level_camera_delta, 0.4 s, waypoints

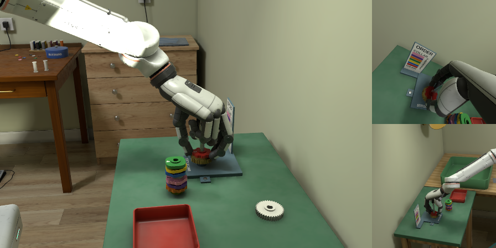R 36 402 797, 3 100 0, 98 -3 -21, 40, tips 21 34 176, 33 96 178, 9 96 178, -14 57 88, -30 57 79. Base. Camera 454, 0 39 92, 100 1 0

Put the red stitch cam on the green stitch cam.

R500499500500500500485t501512497i499494499m500495498r500501494l500501496 B500500500
